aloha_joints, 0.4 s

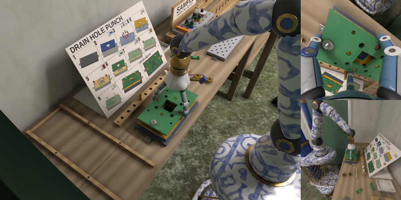R joints 7 17 3 117 -2 45 -93, 449 -34 43, 0 -1 -100, 0 100 -1, 137, tips 0 -79 147, 67 35 147, -67 35 148. Torso joints 439. Base. Camera 166 562 768, 37 -56 -75, -82 -57 2
[0.125, 0.300, 0.050, 2.050, -0.031, 0.791, -1.627, 0.96, 0.000, -0.079, 0.147, 0.067, 0.035, 0.147, -0.067, 0.035, 0.148, 0.439, 0.000, 0.000, 0.000]

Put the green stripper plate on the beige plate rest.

[0.142, 0.278, 0.053, 2.036, -0.019, 0.826, -1.654, 0.86, 0.000, -0.059, 0.151, 0.026, 0.023, 0.150, -0.028, 0.026, 0.151, 0.439, 0.000, 0.000, 0.001]
